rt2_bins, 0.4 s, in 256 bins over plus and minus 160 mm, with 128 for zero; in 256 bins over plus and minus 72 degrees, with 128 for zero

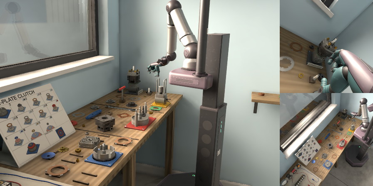R 475 -184 183, 27 -8 -96, 95 -11 28, 27, tips 16 18 107, 16 75 108, 6 43 74, -10 40 66, -22 39 59. Base. Camera -674 1647 618, 55 -79 -26, -82 -57 1

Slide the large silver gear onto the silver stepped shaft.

0 118 89 89 146 116 73 184 128 128 128 128 128 128 128 128 128 128 128 128 128 128 128 128 128 128
